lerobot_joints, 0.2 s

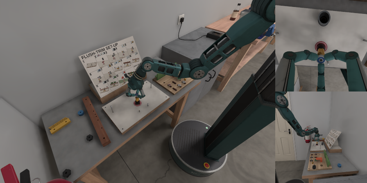R joints -15 26 78 13 -65 159, 566 157 89, 0 0 -100, -82 -57 0, 20, tips 0 -18 135, 15 9 135, -17 10 136. Torso joints 788. Base. Camera 340 663 709, 27 -63 -72, -94 -35 -5
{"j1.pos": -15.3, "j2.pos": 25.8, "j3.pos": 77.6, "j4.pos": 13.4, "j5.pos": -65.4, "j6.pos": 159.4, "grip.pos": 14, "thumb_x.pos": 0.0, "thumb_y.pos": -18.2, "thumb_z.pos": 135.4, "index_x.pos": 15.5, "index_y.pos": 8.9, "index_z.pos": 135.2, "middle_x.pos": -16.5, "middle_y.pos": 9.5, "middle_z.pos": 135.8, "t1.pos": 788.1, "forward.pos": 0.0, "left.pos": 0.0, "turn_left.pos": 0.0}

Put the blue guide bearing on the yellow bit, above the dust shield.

{"j1.pos": -15.3, "j2.pos": 25.8, "j3.pos": 76.4, "j4.pos": 13.5, "j5.pos": -64.2, "j6.pos": 159.1, "grip.pos": 4, "thumb_x.pos": 0.0, "thumb_y.pos": -16.3, "thumb_z.pos": 134.4, "index_x.pos": 13.1, "index_y.pos": 7.3, "index_z.pos": 133.5, "middle_x.pos": -13.2, "middle_y.pos": 7.9, "middle_z.pos": 133.4, "t1.pos": 788.0, "forward.pos": -0.1, "left.pos": 0.0, "turn_left.pos": 0.0}
